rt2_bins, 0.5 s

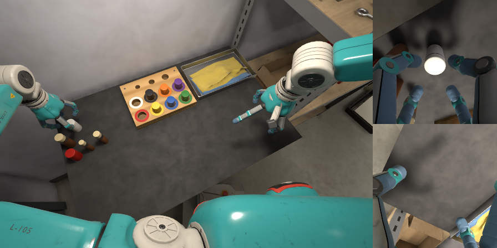R 369 1 171, 1 0 -100, 95 30 1, 92, tips 0 -53 123, 96 0 108, 0 52 123, -96 0 109. L 370 647 84, 1 -1 -100, 69 72 0, 49, tips 0 31 123, 31 0 124, 0 -32 124, -31 0 123. Base. Camera 122 248 642, 41 -3 -91, 2 -100 4

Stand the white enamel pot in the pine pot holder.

0 128 128 128 128 128 128 68 128 128 128 128 128 128 128 128 128 128 128 128 127 127 104 128 128 124 156 128 128 128 128 128 128 128 128 128 128 128 128 128 128 128
